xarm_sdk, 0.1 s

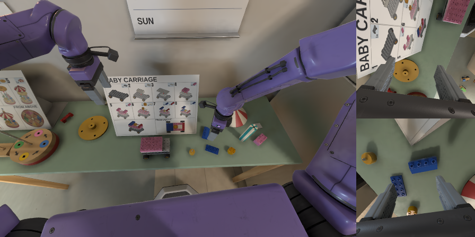R 388 -208 77, -5 9 -100, 89 -46 -8, 76. L 489 221 281, 0 1 -100, -100 7 0, 76. Base. Camera 120 -9 619, 55 -7 -83, -12 -99 0
right.set_servo_cartesian([387.9, -207.5, 76.8, -175.3, -3.2, 62.6])
right.set_gripper_position(684)
left.set_servo_cartesian([489.1, 220.6, 280.7, 179.7, 0.4, -94.2])
left.set_gripper_position(684)
base.move(0.0, 0.0, 0.0)

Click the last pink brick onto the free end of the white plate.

right.set_servo_cartesian([380.8, -282.6, 76.7, -176.0, -0.3, 58.1])
left.set_servo_cartesian([489.0, 220.8, 280.5, 179.7, 0.4, -94.2])
base.move(0.1, 0.0, 0.0)
